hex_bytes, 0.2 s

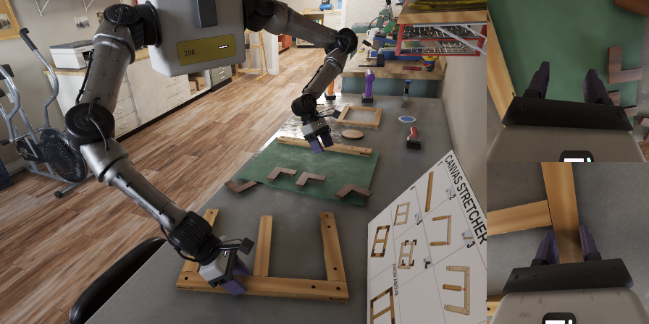R -55 591 480, 55 83 -8, -14 0 -99, 39. L 263 526 1012, 38 84 -38, -70 0 -71, 58. Camera 615, -4 49 87, 100 8 0

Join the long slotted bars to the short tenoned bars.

800800800800800800FFF79F5907AF8AA7E56E4625
